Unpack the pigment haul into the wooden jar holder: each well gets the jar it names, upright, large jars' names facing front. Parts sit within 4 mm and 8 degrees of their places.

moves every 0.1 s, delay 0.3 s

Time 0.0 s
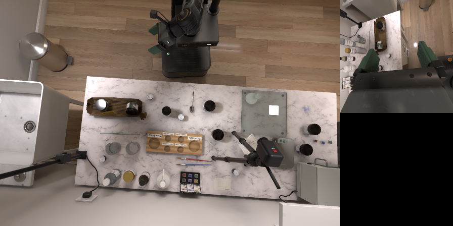C585 R478705352421560487499520598094e536696439

hold
R500499500
R500495500e500495500
R500491500e500490500
R500487500e500486500
R500483500e500483500
R500478500e500480500
R500475500e500479499
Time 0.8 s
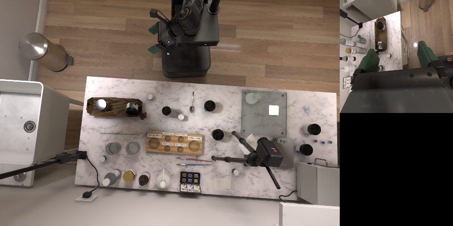C585 R478703352421560487499520598094e536694439

R500475500e500479499
R500478500e500479500
R500478500e500479500
R500478500e500479500
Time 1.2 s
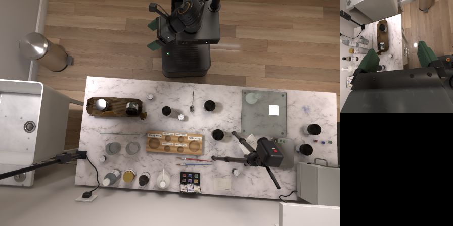C585 R478694352421560487499520598094e536686438

R500480500e500479500
R500481500e500479500
R500479500e500479500
R500479500e500479500
